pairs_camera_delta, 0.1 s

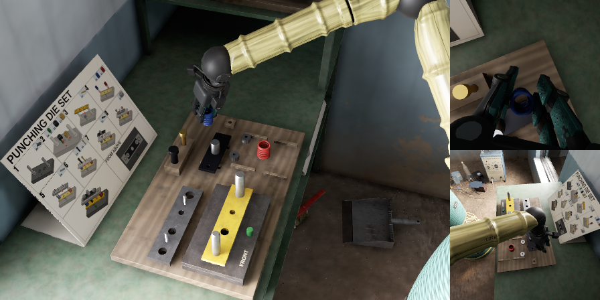R -57 -113 1439, -18 42 89, 85 -39 36, 31. Camera 1080, -1 -69 -72

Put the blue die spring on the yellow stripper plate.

position x=+3 y=+30 z=-44 rotation rx=-0.6 ry=-2.4 rz=-3.2 grip=-11
